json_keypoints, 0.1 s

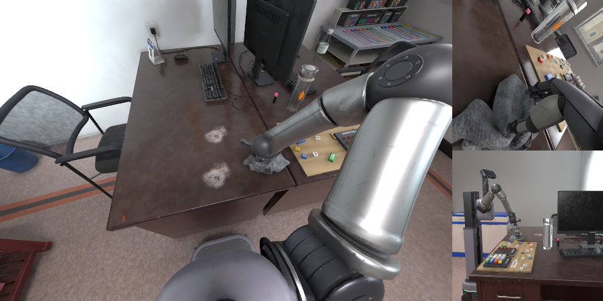R 417 -264 34, -1 0 -100, 51 -86 0, 62, tips 13 4 106, 17 78 106, 3 80 105, -10 80 102. Base. Camera 122 -18 572, 56 -13 -82, -22 -97 0
{"arm": {"points": [417.9, -263.6, 154.5, 396.4, -228.3, 34.5, 438.2, -299.3, 34.4], "thumb": [12.8, 4.2, 105.6], "index": [17.4, 78.0, 106.3], "middle": [3.4, 80.2, 105.3], "ring": [-10.4, 80.2, 102.2]}, "base": [0.0, 0.0, 0.000]}

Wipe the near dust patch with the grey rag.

{"arm": {"points": [417.2, -263.4, 128.7, 397.4, -230.2, 8.7, 436.7, -296.6, 8.6], "thumb": [12.8, 10.2, 105.6], "index": [17.3, 75.0, 106.3], "middle": [3.4, 76.2, 105.3], "ring": [-10.4, 75.2, 102.2]}, "base": [-0.1, 0.0, 0.000]}
